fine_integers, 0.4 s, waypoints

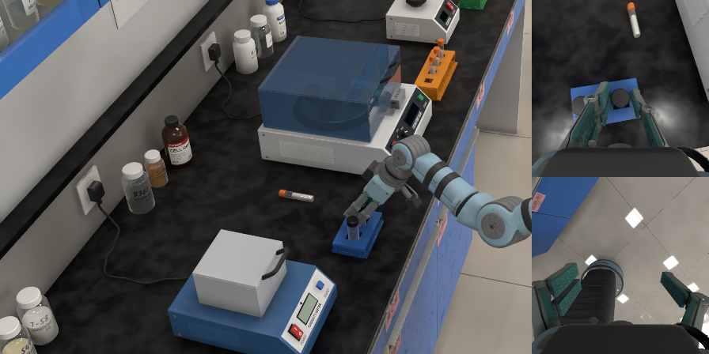R 552 -212 139, 0 0 -100, 0 -100 0, 120. L 556 504 59, 44 31 -84, 58 -81 0, 35. Camera -807 1111 1329, 76 -22 -61, -37 -92 -12
55247,-21203,13923,-31398,1,-22,11994,55552,50446,5914,-27226,-8745,-8025,3477

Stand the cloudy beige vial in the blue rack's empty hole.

55236,-21218,13925,-31395,0,-28,11999,53757,49173,10650,-27230,-8746,-8015,3480
